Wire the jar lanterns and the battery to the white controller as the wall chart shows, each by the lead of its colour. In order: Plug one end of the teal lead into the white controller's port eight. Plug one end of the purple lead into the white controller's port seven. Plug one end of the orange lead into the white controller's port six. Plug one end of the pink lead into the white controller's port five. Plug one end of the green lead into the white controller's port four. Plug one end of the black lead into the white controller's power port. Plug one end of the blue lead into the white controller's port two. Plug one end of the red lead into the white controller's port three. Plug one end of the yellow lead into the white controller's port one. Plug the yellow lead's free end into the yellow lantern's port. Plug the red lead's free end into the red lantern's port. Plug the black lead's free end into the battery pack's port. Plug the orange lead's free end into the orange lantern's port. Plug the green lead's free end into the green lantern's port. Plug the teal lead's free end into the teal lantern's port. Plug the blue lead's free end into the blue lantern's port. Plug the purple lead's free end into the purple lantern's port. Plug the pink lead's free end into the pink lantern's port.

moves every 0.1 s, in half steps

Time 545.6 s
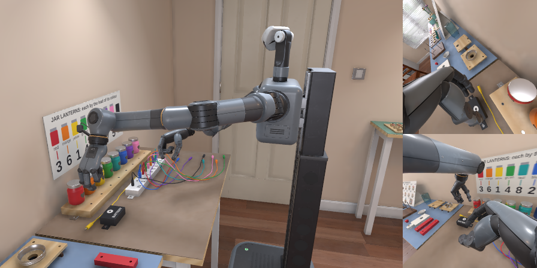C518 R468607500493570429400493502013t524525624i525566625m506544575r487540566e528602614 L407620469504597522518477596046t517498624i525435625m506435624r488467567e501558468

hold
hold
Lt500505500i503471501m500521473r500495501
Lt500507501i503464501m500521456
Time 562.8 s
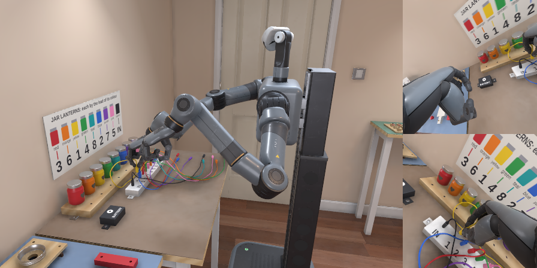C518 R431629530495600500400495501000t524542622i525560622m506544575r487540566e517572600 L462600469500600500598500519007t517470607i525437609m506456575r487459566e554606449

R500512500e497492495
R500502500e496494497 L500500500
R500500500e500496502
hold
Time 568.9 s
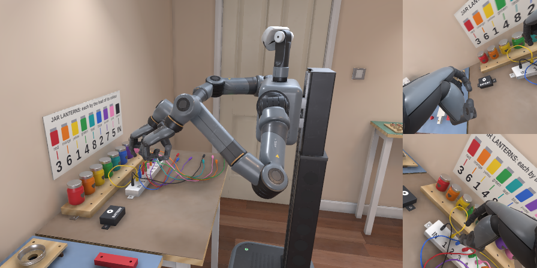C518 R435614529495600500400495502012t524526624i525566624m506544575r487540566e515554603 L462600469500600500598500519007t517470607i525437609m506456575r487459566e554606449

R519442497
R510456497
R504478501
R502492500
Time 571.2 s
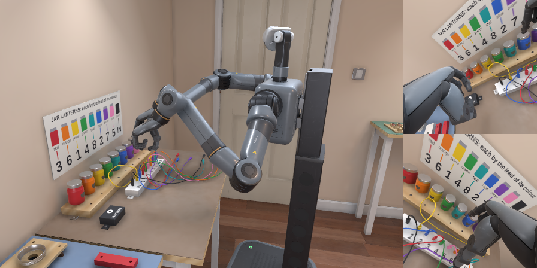C518 R436605560496600500402496521069t517487622i529601625m506544575r487540566e526549620 L447600497500600500600500500007t517470607i525437609m506456575r487459566e534606459

B500500457
R501498496 B500500474
L501500496
R499500494 L501500494
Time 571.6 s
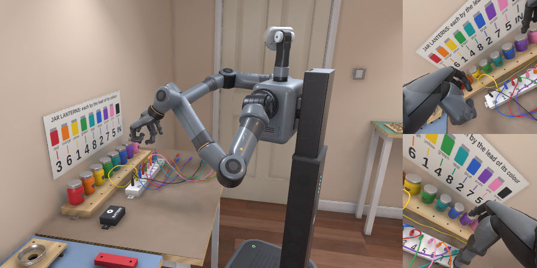C518 R437604575496600500405496530069t517487622i529601625m506544575r487540566e533549626 L443600511500600500600500491007t517470607i525437609m506456575r487459566e525606465

hold
hold
hold
hold
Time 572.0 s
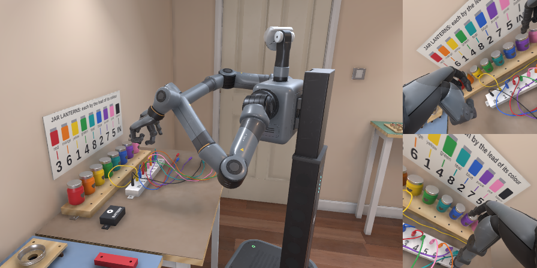C518 R437604573496600501405496529069t517487622i529601625m506544575r487540566e532549626 L443600509500600500600500491007t517470607i525437609m506456575r487459566e526606465

hold
hold
R523500519500502500500t500504501i500498500 L497486524498512500500
R546502543500506500500t500509502i499492500 L495474552496526497500
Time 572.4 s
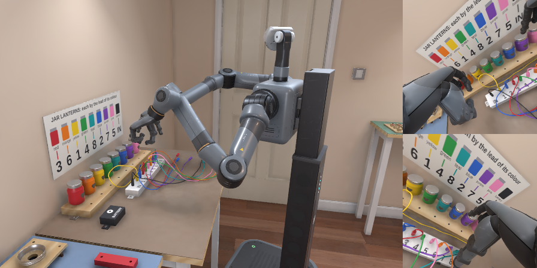C518 R439605574496600501405496530068t517488622i528600625m506544575r487540566e533548628 L443600511500600500599500488007t517470607i525437609m506456575r487459566e525606465

R562506563498510498500t500511502i499491500 L492480574494534497500
R571512571498510498500t500513500i500493499e532486585 L490494583496534497500
R575516571498510498500t500512495i500493494e539486584 L490504585496534497500
R575520567501510496500t500510492i500490489e543490579 L490508583496536497500
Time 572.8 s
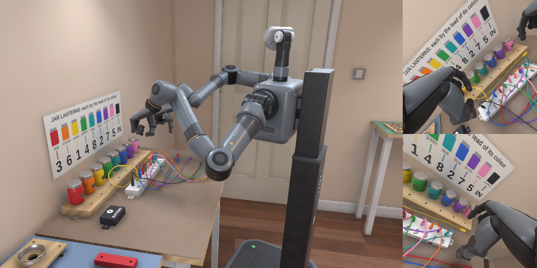C518 R453607588496600500407496536047t517503623i527589625m506544575r487540566e539546647 L440597528502600496593497463007t517470607i525437609m506456575r487459566e514601468

R575522567501510496500t500511485i499489484 L490512583496536497500
R575524569501510496500t500510487i499490488 L488516583497536495500
R575524571498510498500t500510492i499490494 L488518585497536495500
R575526571498510498500t500510497i499490499e558500563 L490520585496536497500
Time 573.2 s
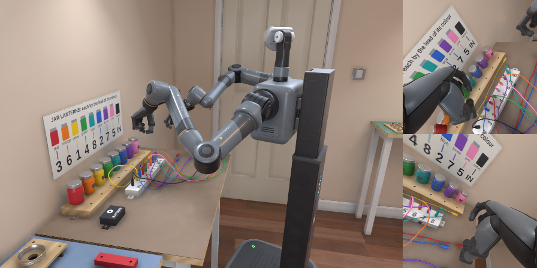C518 R468611603497600500410497543027t517516608i527575609m506544575r487540566e550546662 L438601545504600491580492440007t517470607i525437609m506456575r487459566e504597475

R575526569501510496500t500511499i499488500e561494557 L490522583498536498500
R573524567501510496500t500510500i500495500 L490524581498536498500
R570524564499510496500t500507500i500494500 L490526581498534498500
R566522562498510498500t500505500 L490528581496534497500
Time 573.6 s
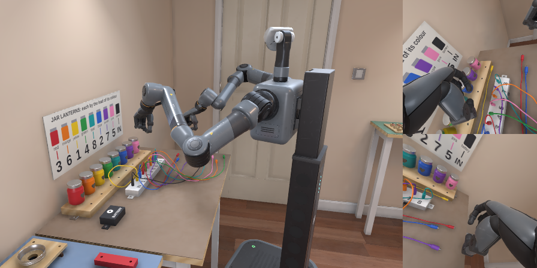C518 R484617618499600500413499549010t517528608i526565609m506544575r487540566e564547674 L436606563503599488561488422007t517470607i525437609m506456575r487459566e495595485

R559520553500508498500t500497499i499493498m500500499r500500499e558500534 L490530581496536497500
R548516543500506498500i500499500m500500501r500500501e549496525 L491532579496536497500
R534510531500506498500t500501500 L489534577498536498500
R523506521t500503500m500500501r500500501 L489538575498536498500
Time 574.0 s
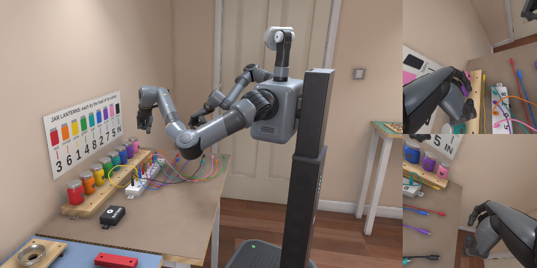C518 R494620627499600500416500554010t517526607i525561609m506544575r487540567e575547680 L433613580502599484538484409007t517470607i525437609m506456575r487459566e489594499

R512502512i500501500 L490542573496536497500
Rt501504498i500495497m500500499r500500499 L492546574496534497500
Rt500501500i500500499 L492548572496534497500
Ri500501500 L493552566496536497500
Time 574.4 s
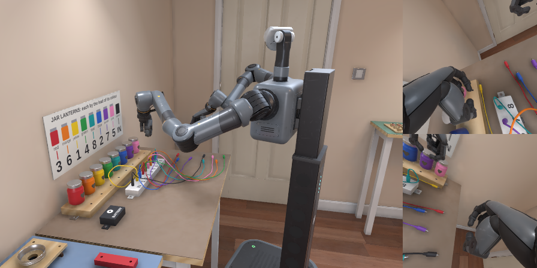C518 R496620629500600500416500554004t518531607i525560607m506544575r487540566e577547681 L431622596500598480512480403007t517470607i525437609m506456575r487459566e485592514

L494558556498534498500
R500500500i500501501r500500501 L496560546498530498500
L498554530498526500500
L497544518498522500500
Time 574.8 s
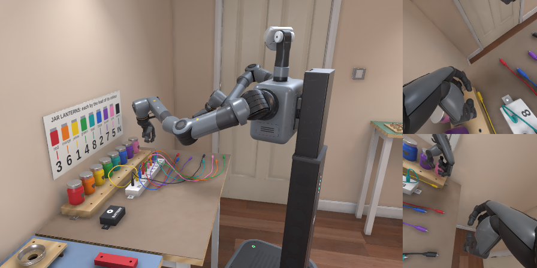C518 R496621629500600500416500554006t518531607i525562609m506544574r487540567e576547681 L430635606497598478489478403007t517470607i525437609m506456575r487459566e484591527

L499532508500514500500
L500520502500508500500
L500508500
hold
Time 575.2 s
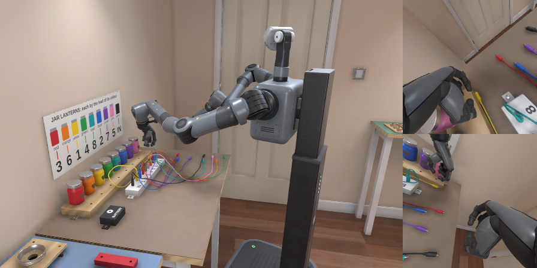C518 R496620629500600500416500554006t518531607i525562609m506544574r487540567e576547681 L430640607496597478481477404007t517470607i525437609m506456575r487459566e485591531

hold
hold
Lt502510509i499507502m500504501r500506499
Lt503511509m500500506
Lt502512509i499507501m500497509
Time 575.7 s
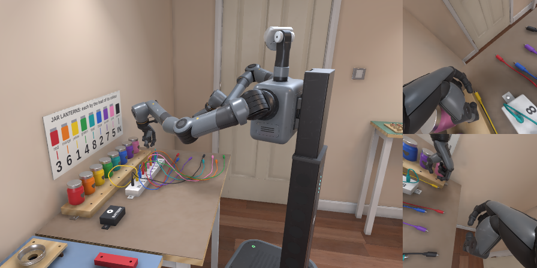C518 R496621629500600500416500554006t518531607i525562609m506544574r487540567e576547681 L430640607496597478481477404012t519479615i525443611m506458578r487465566e485591530

Lt500512506i499507501m500496509r500503502
Lt499509505i499506501m500496509
Lt499507504m500495509
Lt499505503i500500503m500494509
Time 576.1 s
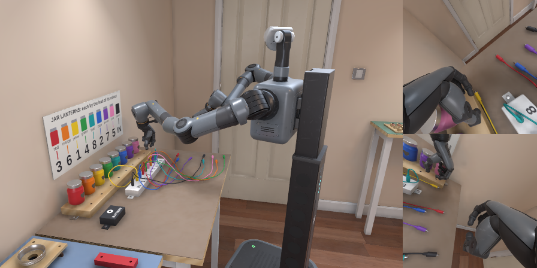C518 R496620629500600500416500554006t518531607i525562609m506544574r487540567e576547681 L430640607496597478481477404023t518490621i524449612m506452590r488467568e485591530

Lt499504502i500498503m500495508
Lt499504501i500497503m500497506
Lt499504501i500497503m500499505
Lt500504501i500497503m500499505
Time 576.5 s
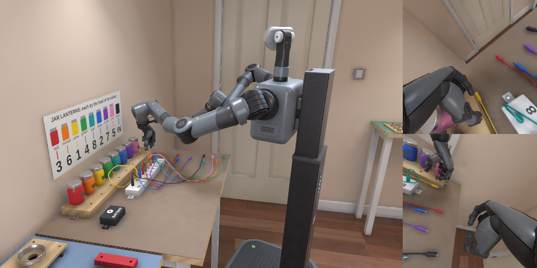C518 R496620629500600500416500554006t518531607i525562609m506544574r487540567e576547681 L430640607496597478481477404031t517495623i524445617m506448598r488467568e485591530

Lt500504501i500497503m500499505
Li500504501m500507500
Li500497503m500499505
Li500496503m500498505
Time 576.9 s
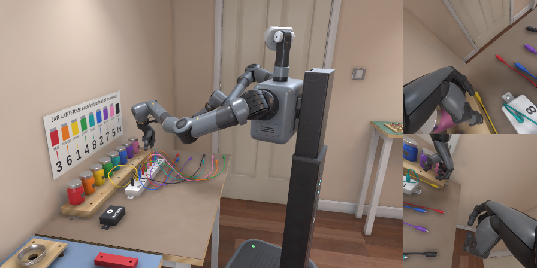C518 R496620629500600500416500554006t518531607i525562609m506544574r487540567e576547681 L430640607496597478481477404034t517498624i524444620m506450603r488467568e485591530

Li501493504m500494506
Li500494503m500496505
Li500495503m500498505
Li500496502m500498504
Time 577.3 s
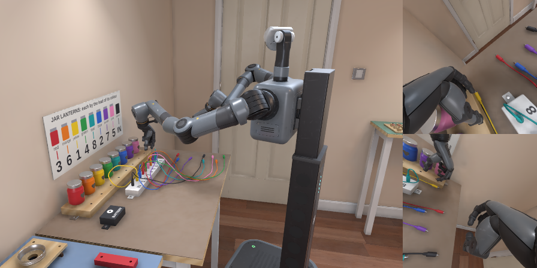C518 R496620629500600500416500554006t518531607i525562609m506544574r487540567e576547681 L430640607496597478481477404041t517498624i525436624m506445611r488467568e485591530

Lm500498504
Lm500498504
Lm500498504
Lm500498504
Lm500498504
Lm500497504
Lm500502503
Lm500497504
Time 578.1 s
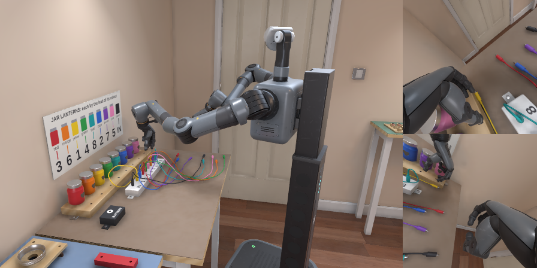C518 R496620629500600500416500554006t518531607i525562609m506544574r487540567e576547681 L430640607496597478481477404044t517498624i525435625m506440619r488467568e485591530

Lm500496504
Lm500494504
Lm500496503
hold
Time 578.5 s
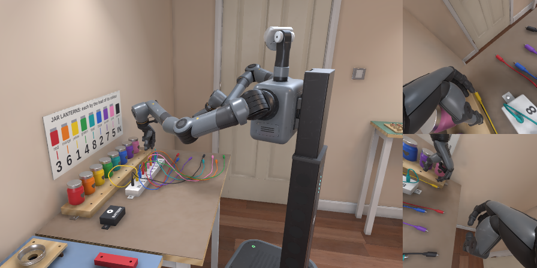C518 R496620629500600500416500554006t518531607i525562609m506544574r487540567e576547681 L430640607496597478481477404047t517498624i525435625m506435625r488467568e485591530

hold
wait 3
L499506482
L497512465
L496516457
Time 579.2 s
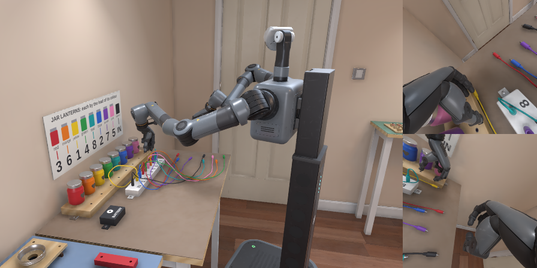C518 R496621629500600500416500554006t518531607i525562609m506544574r487540567e576547681 L429641602496597478481477404047t517498624i525435625m506435625r488467568e485592527

L496514459
L499516465
L499516476
L500510488
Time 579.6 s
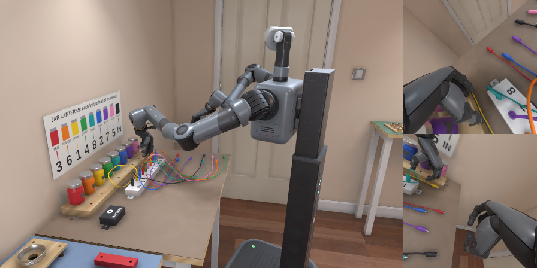C518 R496620629500600500416500554006t518531607i525562609m506544574r487540567e576547681 L429645595496597478481478404047t517498624i525435625m506435625r488467568e486595521

hold
hold
L500502498
L500506500
L500510500
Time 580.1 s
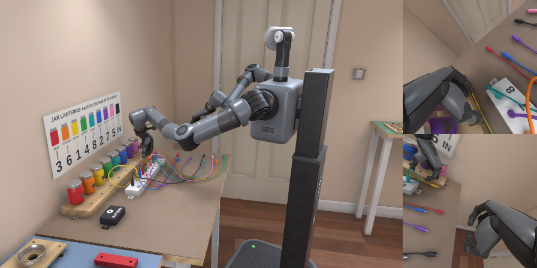C518 R496620629500600500416500554006t518531607i525562609m506544574r487540567e576547681 L429645595496597478481478404046t517498624i525435625m506436624r488467568e486595521

L500500500m500499500
Lm500497501
Lm500496501
Lm500498501
hold
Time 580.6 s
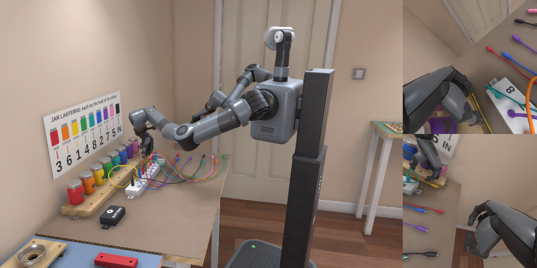C518 R496620629500600500416500554006t518531607i525562609m506544574r487540567e576547681 L429645595496597478481478404047t517498624i525435625m506434625r488467568e486595521

L500500500
L500500498
L499496480m500499501
L498490455
L495488437m500501500
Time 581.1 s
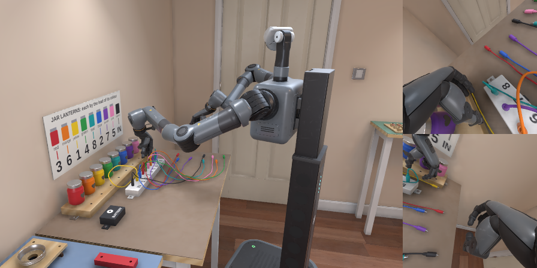C518 R496621629500600500416500554006t518531607i525562609m506544574r487540567e576547681 L429644591495597478481477404047t517498624i525435625m506433626r488467568e486596517

L492492430m500501499
L490496430m500501499
L489498432
L489500432
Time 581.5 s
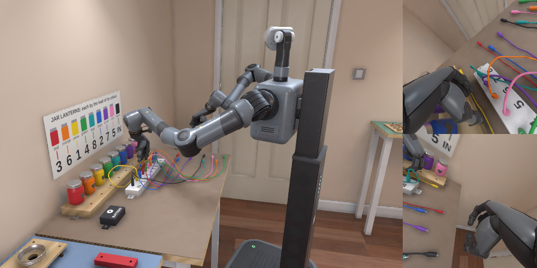C518 R496620629500600500416500554006t518531607i525562609m506544574r487540567e576547681 L427643576495598478481478404047t517498624i525435625m506434625r488467568e488596506

L487500432
L489502432
L489502434
L490502440
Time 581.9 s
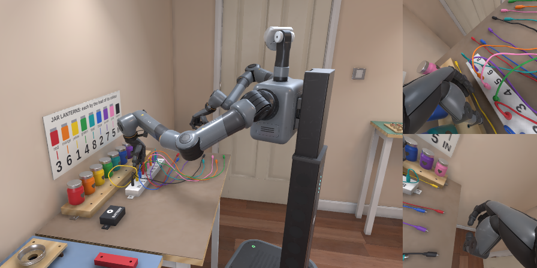C518 R496620629500600500416500554006t518531607i525562609m506544574r487540567e576547681 L424643561496598478481478404047t517498624i525435625m506434625r488467568e490595497

L491504448
L493504463
L495506475
L498504488
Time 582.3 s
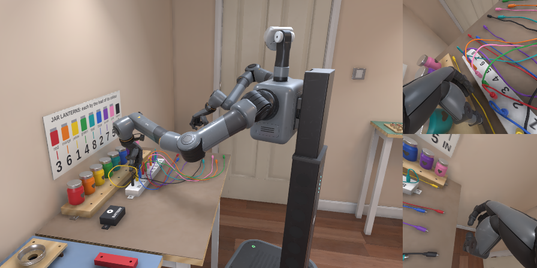C518 R496620629500600500416500554006t518531607i525562609m506544574r487540567e576547681 L423644552496598478481478404047t517498624i525435625m506434625r488467568e491595493

L499502496
hold
hold
L496502483
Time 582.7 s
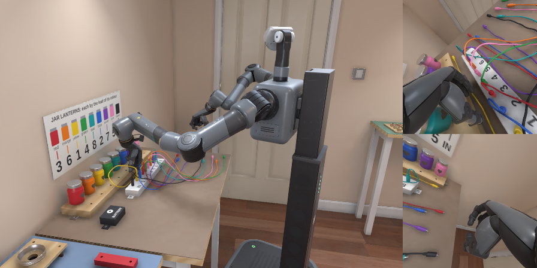C518 R496620629500600500416500554006t518531607i525562609m506544574r487540567e576547681 L423645552496597478481478404047t517498624i525435625m506434625r488467568e491595493

L493504467
L493510461
L495518465
L495522477
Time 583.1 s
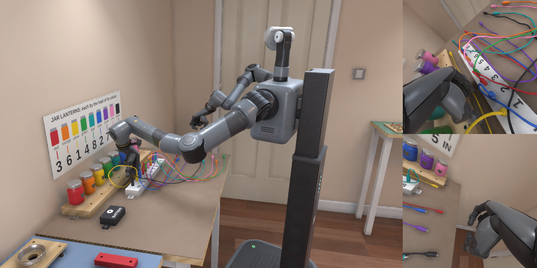C518 R496620629500600500416500554006t518531607i525562609m506544574r487540567e576547681 L421647544496597478481478404047t517498624i525435625m506434625r488467568e492595490

L498522488
L501516496
hold
hold
hold
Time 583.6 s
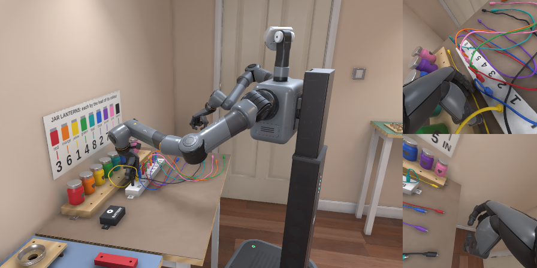C518 R496620629500600500416500554006t518531607i525562609m506544574r487540567e576547681 L421650543496597478481478404047t517498624i525435625m506434625r488467568e493595490

L500500500
L500502500
L500504500
L500506500
L500506500
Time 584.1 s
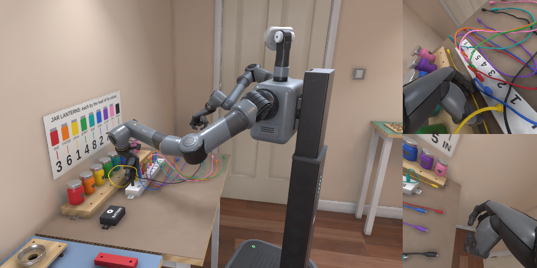C518 R496620629500600500416500554006t518531607i525562609m506544574r487540567e576547681 L421651543496597478481478404047t517498624i525435625m506434625r488467568e493596490

L500506500
L500504500
L500504500
L500506500
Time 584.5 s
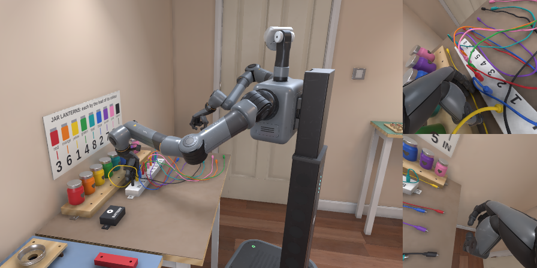C518 R496620629500600500416500554006t518531607i525562609m506544574r487540567e576547681 L421652543496597478481478404047t517498624i525435625m506434625r488467568e493596490

L500506500
L500500500i500499500
Li500498500
Li500497500
hold
Li500497501
Li500498501
Li500500501
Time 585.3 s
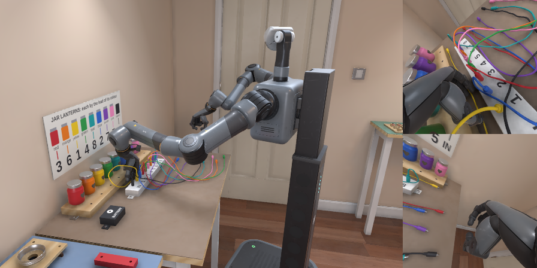C518 R496620629500600500416500554006t518531607i525562609m506544574r487540567e576547681 L421652543496597478481478404048t517498624i525434625m506434625r488467568e493596491

L503500510i500500501
L506502527i500501501
L508502542
L511502550i500499500
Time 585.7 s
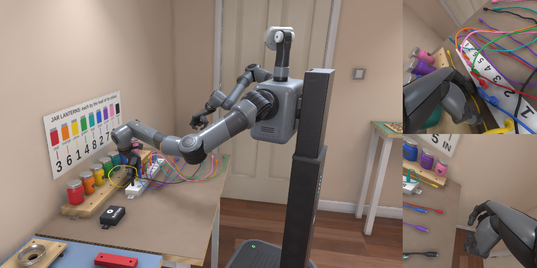C518 R496620629500600500416500554006t518531607i525562609m506544574r487540567e576547681 L422652548496597478481478404046t517498624i525437625m506434625r488467568e492597493

L511502554i500497499
L510502556i501493500
L511500554i501493499
L512500554i501492500
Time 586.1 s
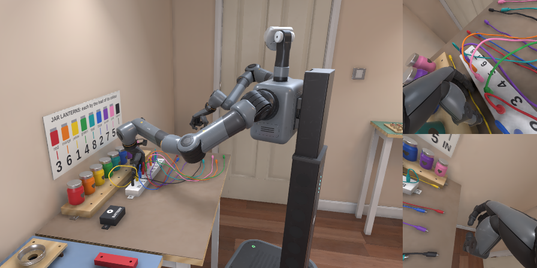C518 R496620629500600500416500554006t518531607i525562609m506544574r487540567e576547681 L425652561496597478481478404048t517498624i525432624m506434625r488467568e491598498

L513502552
L511502554i500498502
L511502554i500505501
L511502554i499507501
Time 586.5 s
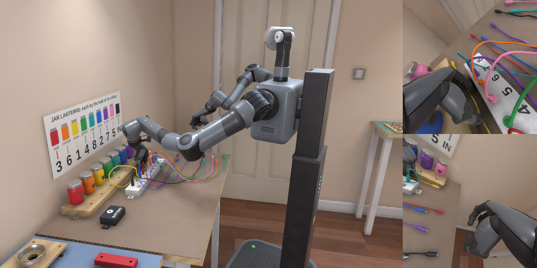C518 R496620629500600500416500554006t518531607i525562609m506544574r487540567e576547681 L427652573496597478481477404047t517498624i525435625m506434625r488467568e490599505

L511502554i499507500
L511502554
L511500554i500499501
L511500552i500495501
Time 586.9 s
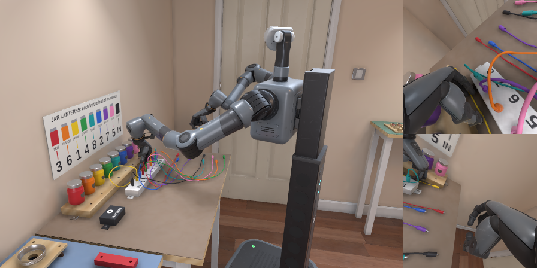C518 R496620629500600500416500554006t518531607i525562609m506544574r487540567e576547681 L429653585496597478481478404044t517498624i525440625m506435624r488467568e489600512

L511500552i501492500
L511502548
L510502542i501493500
L509502536i501491500
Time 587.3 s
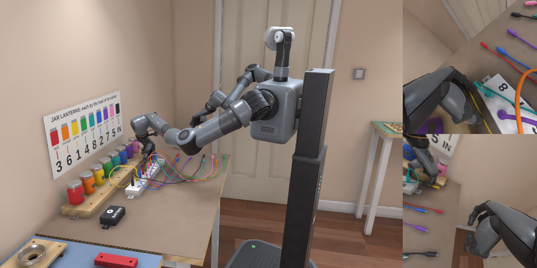C518 R496620629500600500416500554006t518531607i525562609m506544574r487540567e576547681 L431652594496597478481477404047t517498624i525435624m506435624r488467568e488599519

L508502531i501491501
L508502529i501492502
L510504530i500498502
L510504530i500504501
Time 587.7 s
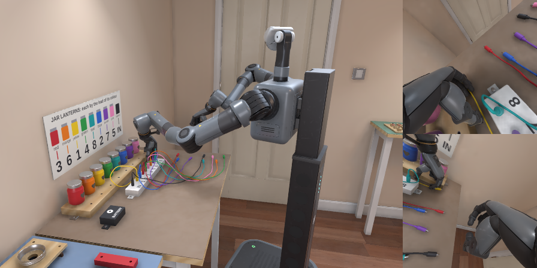C518 R496620629500600500416500554006t518531607i525562609m506544574r487540567e576547681 L433652601496597478481478404048t517498624i525433624m506435624r488467568e488599524

L510506528i499507501
L510504530i499506501
L508502529i500501501
L508502529i501493501
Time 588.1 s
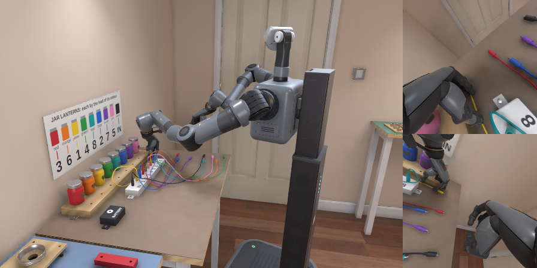C518 R496620629500600500416500554006t518531607i525562609m506544574r487540567e576547681 L435653607496597478481477404043t517498624i525442625m506435624r488467568e488598529

L510502530i501493500m500499501
L510502530i501493500m500498501
L510504530i501493500m500498501
L507504525i501493500m500497501
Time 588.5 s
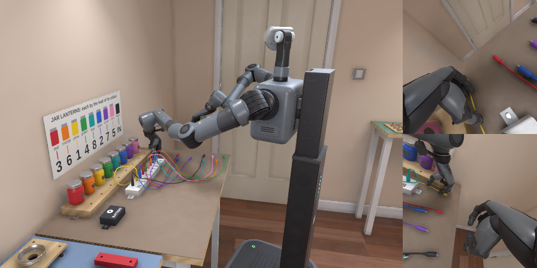C518 R496620629500600500416500554006t518531607i525562609m506544574r487540567e576547681 L437653613496597478481478404045t517498624i525437624m506435624r488467568e489597534

L504496515i501491500
L500484498i501490501m500496502
L496464487i501494502
L496444485i500503501m500501499
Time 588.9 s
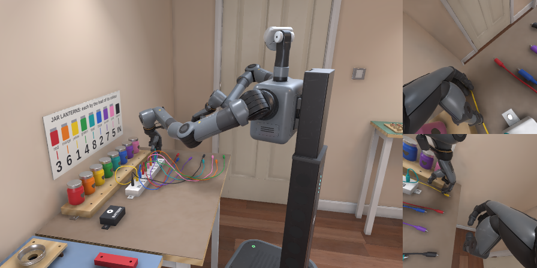C518 R496621629500600500416500554006t518531607i525562609m506544574r487540567e576547681 L437647613496597478481477404053t517498624i526426625m506431626r488467568e488597534

L499426492i499507500m500503499
L499414496
L500414498
L499424496i500502500
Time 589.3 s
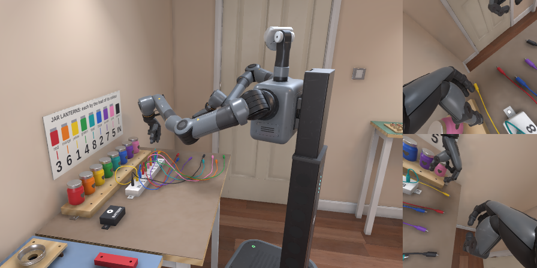C518 R496620629500600500416500554006t518531607i525562609m506544574r487540567e576547681 L437630612495597478481478404048t517498624i525434625m506434625r488467568e486592532

L499436496m500500499
L499448496
L500466498
hold
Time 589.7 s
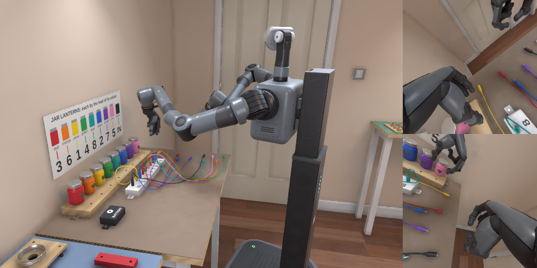C518 R496620629500600500416500554006t518531607i525562609m506544574r487540567e576547681 L437620611496597478481478404047t517498624i525435625m506434624r488467568e484588531

hold
hold
L500498500500498498500
L505486497505488495500e498500486
L511474493512478490500e498508471
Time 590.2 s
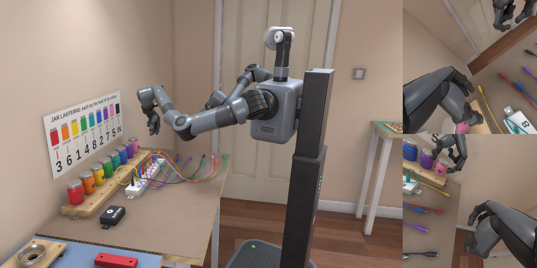C518 R496621629500600500416500554006t518531607i525562609m506544574r487540567e576547681 L437619611498598479485479403047t517498624i525435625m506434624r488467568e483588531

L518472488516472486500
L524478485516470484500
L529484484514472484500
L531490484514472484500
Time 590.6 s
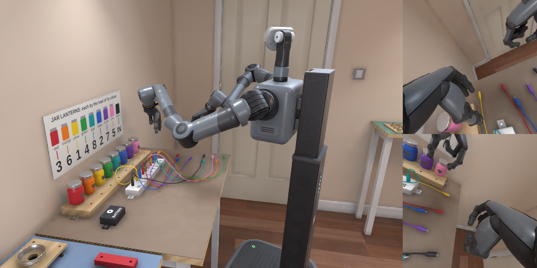C518 R496620629500600500416500554006t518531607i525562609m506544574r487540567e576547681 L442614609512599492504491400047t517498624i525435625m506434624r488467568e485594522

L532492486514472484500
L531494484514472484500
L531496484514472486500
L533498484514472486500
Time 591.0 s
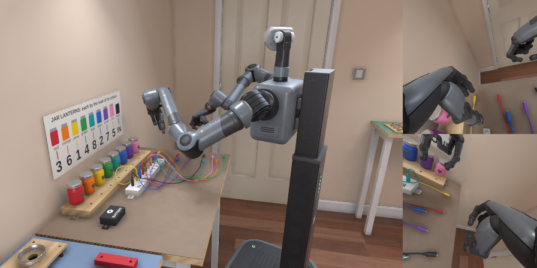C518 R496620629500600500416500554006t518531607i525562609m506544574r487540567e577547681 L449613607523597506525500403047t517498624i525435625m506434624r488467568e490602513

L534498485514472484500
L534498485514472484500
L534498485514472484500
L534498485514472486500
